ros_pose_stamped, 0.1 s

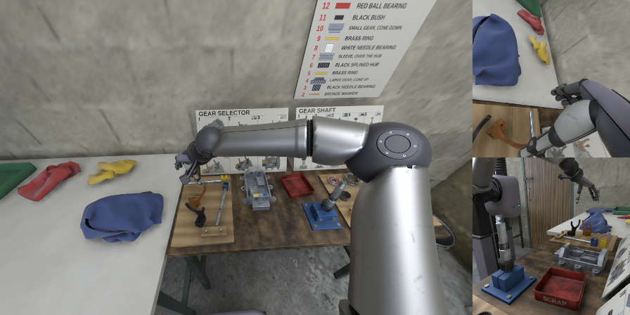R 486 119 199, 6 6 -100, 65 75 8, 81, tips 13 -10 103, 18 89 104, 3 90 105, -11 90 102. Base. Camera 134 -7 574, 75 -6 -66, -7 -100 0
pose: {position: {x: 0.4857, y: 0.1195, z: 0.1991}, orientation: {x: 0.350, y: 0.936, z: 0.039, w: 0.015}}
gripper: {position: 0.0806}
thumb: {thumb_x: 0.0125, thumb_y: -0.0104, thumb_z: 0.1033}
index: {index_x: 0.0177, index_y: 0.0890, index_z: 0.1043}
middle: {middle_x: 0.0033, middle_y: 0.0896, middle_z: 0.1053}
ring: {ring_x: -0.0105, ring_y: 0.0899, ring_z: 0.1022}
base: {forward: 0.0000, left: 0.0000, turn_left: 0.000}

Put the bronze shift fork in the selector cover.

pose: {position: {x: 0.4854, y: 0.1194, z: 0.1804}, orientation: {x: 0.350, y: 0.936, z: 0.039, w: 0.015}}
thumb: {thumb_x: 0.0125, thumb_y: -0.0103, thumb_z: 0.1033}
